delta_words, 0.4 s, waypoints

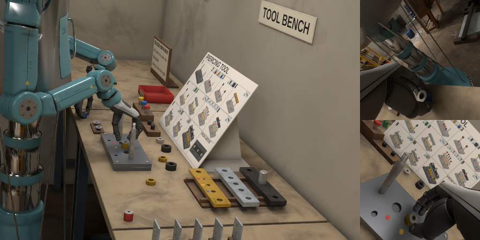R -105 637 1728, 0 100 0, 93 0 37, 25, tips 13 25 124, 24 65 125, 7 66 126. L -292 679 2057, 0 100 0, 48 0 88, 21, tips 16 -28 124, 24 -64 126, 6 -64 125. Base. Camera 1520, 4 31 95, 99 -12 0

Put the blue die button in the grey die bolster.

R left 15 down 2 near 6 tipaway 0 open 2t502500500i500503500m500501500 L right 0 tipaway 0 close 17t500493498i499505499m500504499 B500500500
